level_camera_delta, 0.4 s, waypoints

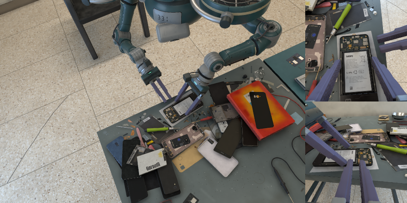R -46 874 524, 52 34 -79, -85 14 -50, 13. L 17 883 489, -52 80 -30, -51 0 86, 66. Camera 1665, -10 86 50, 99 12 0

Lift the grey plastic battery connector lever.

R517501474527497493500 L502516504502501497499
